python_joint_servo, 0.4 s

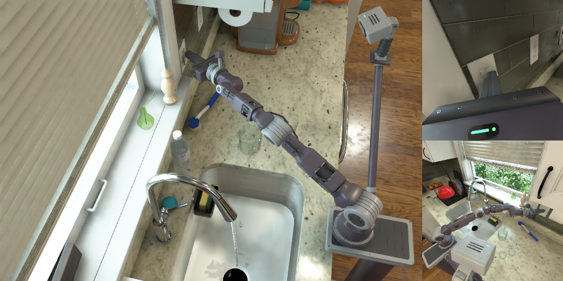R joints 27 68 -24 29 42 2 -19, 762 -486 268, 79 -61 -12, -61 -79 0, 0. Camera 372 629 1288, 17 -58 -80, -97 -23 -4
arm.servo_j([0.466, 1.183, -0.424, 0.511, 0.733, 0.040, -0.338])
arm.gripper.move(0.000)

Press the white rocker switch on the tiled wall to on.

arm.servo_j([0.698, 0.876, 0.304, 1.111, 0.515, -0.351, -0.705])
arm.gripper.move(0.056)
